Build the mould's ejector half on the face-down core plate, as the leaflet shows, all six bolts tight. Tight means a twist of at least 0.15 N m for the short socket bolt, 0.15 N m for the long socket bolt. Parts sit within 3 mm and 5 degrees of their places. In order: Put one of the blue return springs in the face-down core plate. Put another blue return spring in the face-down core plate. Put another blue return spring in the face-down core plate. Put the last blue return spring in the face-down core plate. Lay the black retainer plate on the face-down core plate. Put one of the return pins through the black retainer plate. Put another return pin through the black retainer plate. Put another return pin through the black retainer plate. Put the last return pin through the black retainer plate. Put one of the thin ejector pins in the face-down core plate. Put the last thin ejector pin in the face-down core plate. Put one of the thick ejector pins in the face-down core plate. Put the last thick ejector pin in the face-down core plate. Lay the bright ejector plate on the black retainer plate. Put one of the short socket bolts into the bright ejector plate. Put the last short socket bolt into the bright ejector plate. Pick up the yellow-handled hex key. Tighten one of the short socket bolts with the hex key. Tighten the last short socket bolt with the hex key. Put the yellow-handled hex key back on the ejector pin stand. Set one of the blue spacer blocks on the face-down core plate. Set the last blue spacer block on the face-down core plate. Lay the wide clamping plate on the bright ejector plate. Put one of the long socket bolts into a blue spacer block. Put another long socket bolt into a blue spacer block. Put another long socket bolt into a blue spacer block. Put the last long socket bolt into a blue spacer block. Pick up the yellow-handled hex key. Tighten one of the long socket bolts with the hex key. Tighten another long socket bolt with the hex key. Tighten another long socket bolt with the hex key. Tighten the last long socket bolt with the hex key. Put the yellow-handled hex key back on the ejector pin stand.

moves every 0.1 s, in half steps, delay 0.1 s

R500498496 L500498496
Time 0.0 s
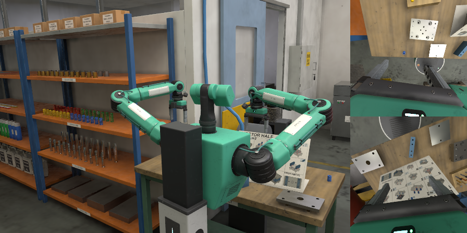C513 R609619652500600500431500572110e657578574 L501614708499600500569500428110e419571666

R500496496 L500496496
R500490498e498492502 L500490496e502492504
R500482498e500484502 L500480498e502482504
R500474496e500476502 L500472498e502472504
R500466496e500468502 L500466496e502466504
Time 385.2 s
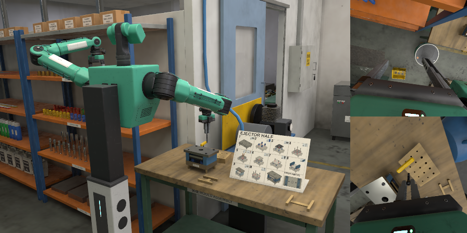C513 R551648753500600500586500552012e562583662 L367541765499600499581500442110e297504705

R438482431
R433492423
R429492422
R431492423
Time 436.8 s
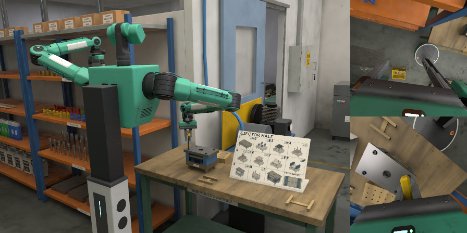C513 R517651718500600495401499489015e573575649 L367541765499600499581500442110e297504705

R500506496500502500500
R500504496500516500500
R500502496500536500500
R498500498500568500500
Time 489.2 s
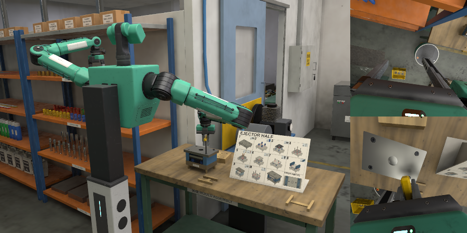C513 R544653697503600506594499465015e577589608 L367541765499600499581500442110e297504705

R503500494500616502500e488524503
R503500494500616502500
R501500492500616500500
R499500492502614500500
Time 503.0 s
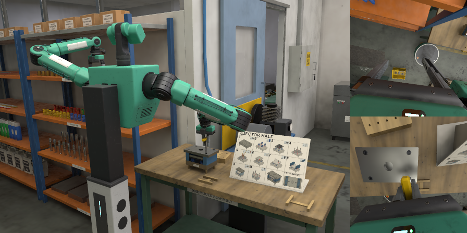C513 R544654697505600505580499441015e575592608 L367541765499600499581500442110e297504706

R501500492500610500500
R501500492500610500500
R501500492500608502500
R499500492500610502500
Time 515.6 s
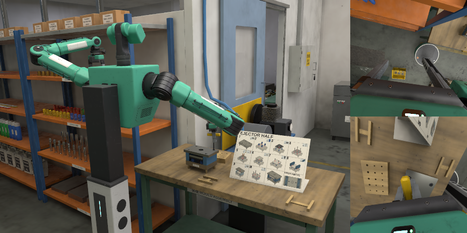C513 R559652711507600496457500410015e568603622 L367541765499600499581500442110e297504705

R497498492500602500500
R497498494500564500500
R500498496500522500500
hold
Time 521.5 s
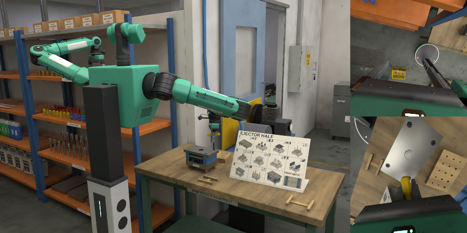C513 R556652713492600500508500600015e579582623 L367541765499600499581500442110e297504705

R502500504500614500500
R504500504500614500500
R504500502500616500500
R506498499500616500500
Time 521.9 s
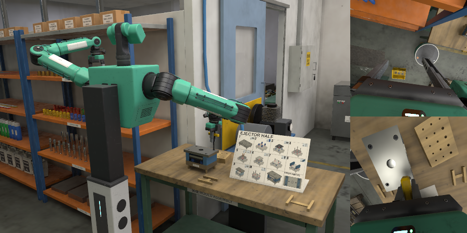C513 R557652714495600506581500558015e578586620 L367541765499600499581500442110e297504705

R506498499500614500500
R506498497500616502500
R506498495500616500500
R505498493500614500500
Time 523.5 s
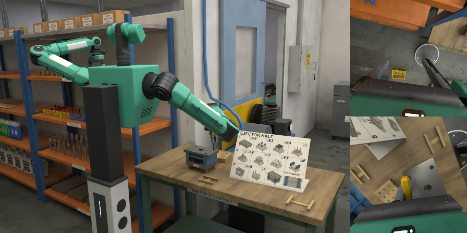C513 R559652711505600493414500449015e563609623 L367541765499600499581500442110e297504705

R500498498500500500500
hold
R500498498500498500500
R500496498500486500500
R502494498500476502500
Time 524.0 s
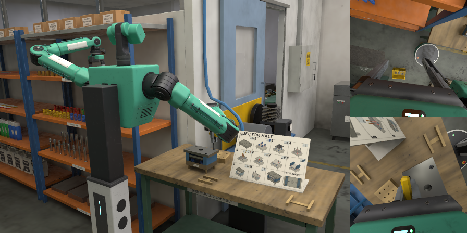C513 R559652711505600492414500449015e563609623 L367541765499600499581500442110e297504705

R502490498500480502500
R502488498500480500500
R502492500500446500500
R502496502500406500500
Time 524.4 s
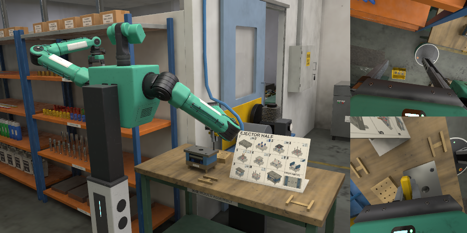C513 R559651711505600493424499436015e565607623 L367541765499600499581500442110e297504705

R502496504502390500500
R502496504502386500500
R500498504500384500500
R498500504500386500500
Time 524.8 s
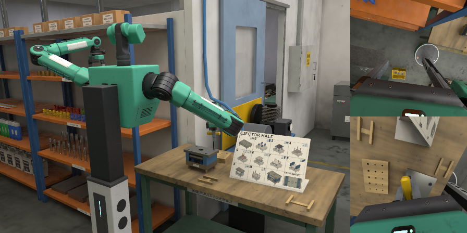C513 R559650712508600499491499400015e570600621 L367541765499600499581500442110e297504705

R496498504500388500500
R496496502502386500500
R494498503500386500500
R496498500500386500500
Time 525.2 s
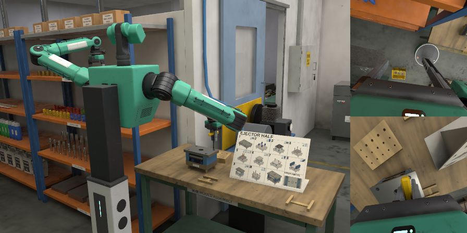C513 R559651714506600505570499428015e574594620 L367541765499600499581500442110e297504705

R494498501500386500500
R494498499500384500500
R494498497500386500500
R493498495500384502500
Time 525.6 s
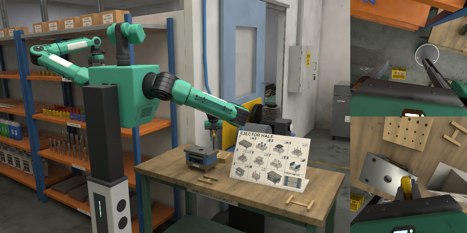C513 R558651714500600507598499518015e577587619 L367541765499600499581500442110e297504705

R493498495500386500500
R493498493500384500500
R495498493500386500500
R497498490500386500500
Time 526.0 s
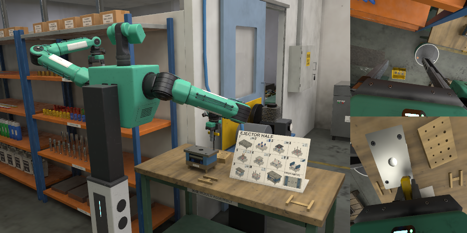C513 R556651713494600504551500586015e578584621 L367541765499600499581500442110e297504705

R499498490500386500500
R501498492500386500500
R501498492500386500500
R501498492500386500500
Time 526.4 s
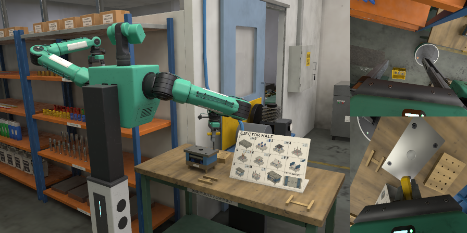C513 R556651712493600498477500597015e579581623 L367541765499600499581500442110e297504705

R505498491500386500500
R505498491500392500500
R504498496500432500500
R502498498
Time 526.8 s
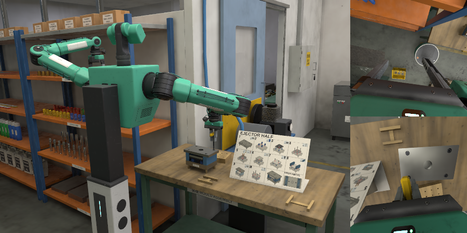C513 R557651711496600493412500548015e580578625 L367541765499600499581500442110e297504705

hold
hold
R500502496
R500506496
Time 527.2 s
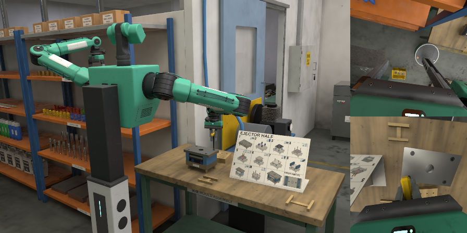C513 R557651711496600492408500539015e580577626 L367541765499600499581500442110e297504705

R500508498500498500500
R500506498500502500500
R500504498500516500500
R498500498500534500500
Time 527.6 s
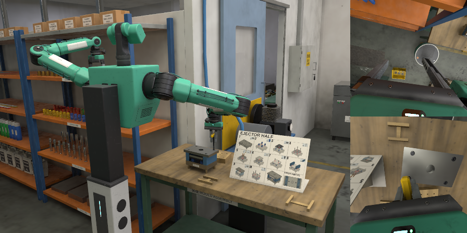C513 R557652711496600492409500541015e579578626 L367541765499600499581500442110e297504705

R496498500500568500500
R494498503502598500500
R496498502502610500500
R496498504500614500500
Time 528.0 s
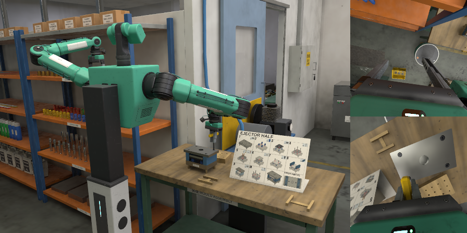C513 R556653711494600496446500584015e579580625 L367541765499600499581500442110e297504705

R498498504500614502500
R500498504500614500500
R500498504502616500500
R502498504500616500500e497510492
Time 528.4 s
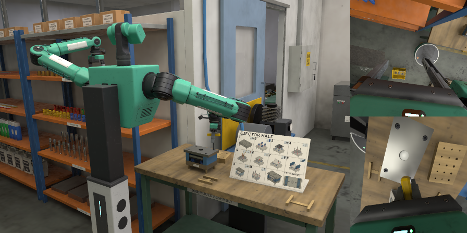C513 R556653713493600502529500596015e578584622 L367541765499600499581500442110e297504705

R504498504500614502500
R504498502500616500500
R506498501500614500500
R506498499500614500500
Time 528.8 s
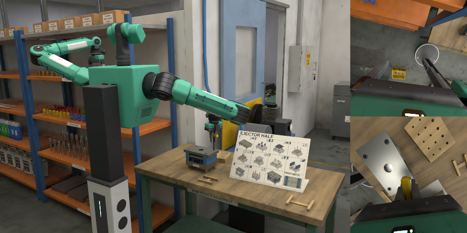C513 R557653714498600507592499539015e577587619 L367541765499600499581500442110e297504705

R506498497500614500500
R506498495502614500500
R505498493502616502500
R505498493500616502500
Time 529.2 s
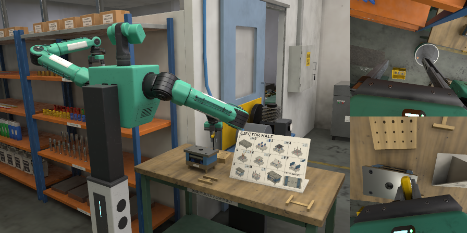C513 R559653714505600507590499456015e575592619 L367541765499600499581500442110e297504705

R505498491500616502500
R503498492500614500500
R501498490500616500500
R499498490500614500500
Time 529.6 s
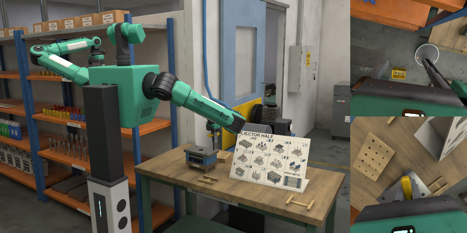C513 R560653712509600500513499401015e570599620 L367541765499600499581500442110e297504705

R499498490500614502500
R497498490500616502500
R495498493500616502500
R495498493500608500500
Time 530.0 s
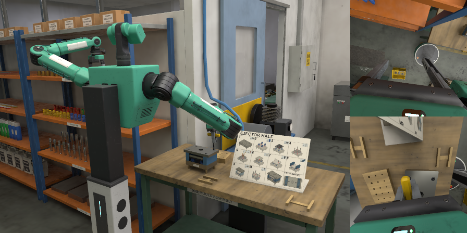C513 R559653711507600494441500419015e567605622 L367541765499600499581500442110e297504705

R497498494502564500500
R500498496502524500500
hold
hold
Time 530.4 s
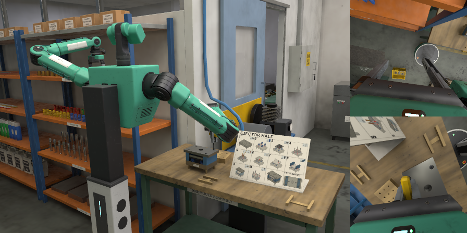C513 R559653711504600493414500449015e563609622 L367541765499600499581500442110e297504705

R502496498500486500500
R502492498500474500500
R502490498500478500500
R500490498500480500500
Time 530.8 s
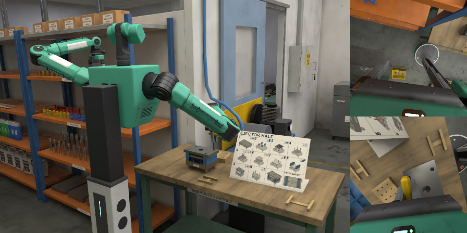C513 R559652711505600493420500439015e564608622 L367541765499600499581500442110e297504705

R502492500500446500500
R504494504500406500500
R502498504500388500500
R502498504500388500500
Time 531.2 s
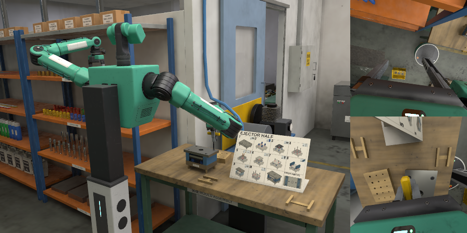C513 R560651712508600496459499409015e567604622 L367541765499600499581500442110e297504705

R500498504500386500500
R498498504500386500500
R496498504500384500500
R496496504502386500500
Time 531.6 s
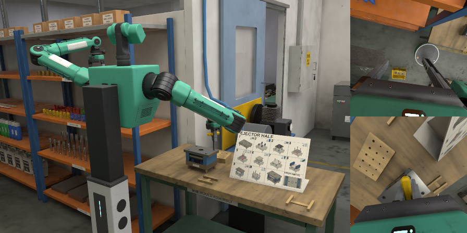C513 R559651713508600503553498415015e573595620 L367541765499600499581500442110e297504705

R494498503500386500500
R494498501500386500500
R494498501500384500500
R494498499500384500500
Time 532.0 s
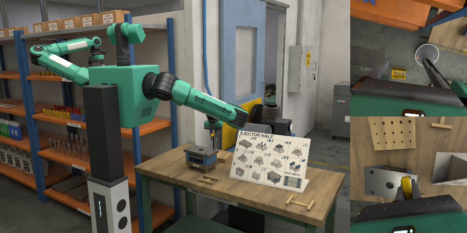C513 R558651714503600507597498474015e575591619 L367541765499600499581500442110e297504705

R494498497500386500500
R493498495500386502500
R493498495500384500500
R493498493500386500500
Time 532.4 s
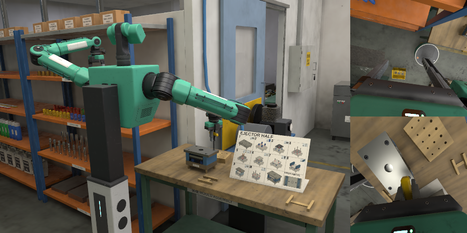C513 R557651714496600506575499566015e578585620 L367541765499600499581500442110e297504705

R495498493500386500500
R497498490500386500500
R499498490500386500500
R501498490500386500500
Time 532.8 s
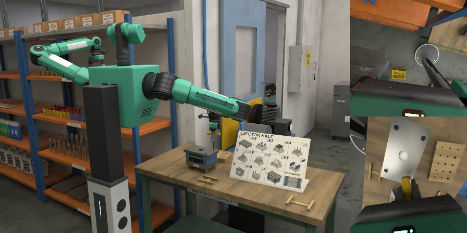C513 R556651713493600501510499600015e579583621 L367541765499600499581500442110e297504705

R501498492500386500500
R501498492500386500500
R505496493500386498500
R505498493500394498500
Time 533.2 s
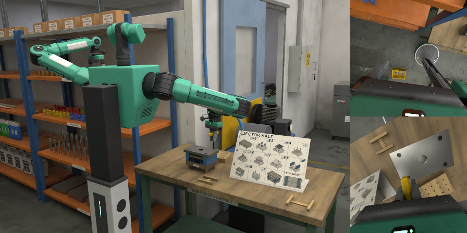C513 R556651711494600495430499572015e579579624 L367541765499600499581500442110e297504705

R503498494500434500500
R502498496500478500500
R502498498500496500500
R500498498
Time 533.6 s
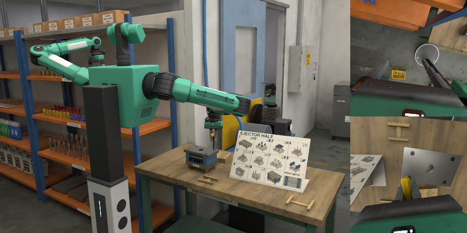C513 R557651711497600493408500539015e580577626 L367541765499600499581500442110e297504705

hold
hold
R500502496
R500506496
R500508496
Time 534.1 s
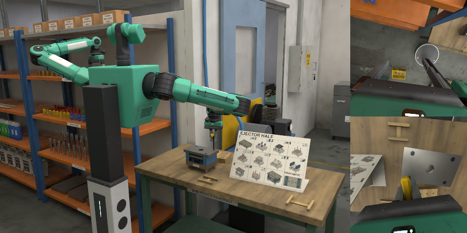C513 R557652711497600492408500539015e580578626 L367541765499600499581500442110e297504705

R500508498500502500500
R500504498500516500500
R498500498500534500500
R496498500500568500500
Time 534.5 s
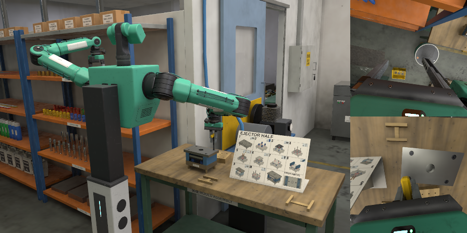C513 R557653711496600493413500550015e579579626 L367541765499600499581500442110e297504705

R494498503502600500500
R496498504502612500500
R496498504502612502500
R499498506502612502500
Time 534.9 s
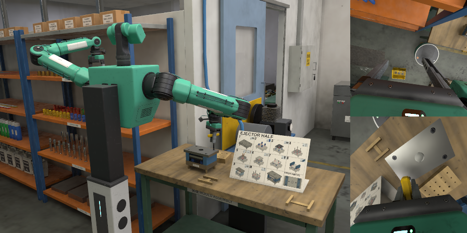C513 R556653712493600497465500594015e579581624 L367541765499600499581500442110e297504705

R501498506500614500500
R503498506500614500500
R502498504502614500500
R504498504502614500500
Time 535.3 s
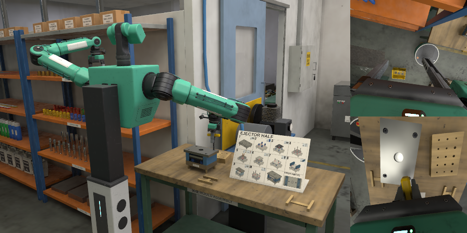C513 R556653713494600504549500587015e578585621 L367541765499600499581500442110e297504705

R506498501502614500500
R506498501500614502500e494514499
R506498499500614502500
R506498497500614500500
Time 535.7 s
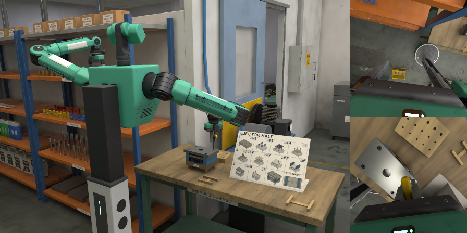C513 R558653714499600508598500519015e576589619 L367541765499600499581500442110e297504705

R506498495500616500500
R506498495500616500500
R505498493500616500500
R505498491502614502500
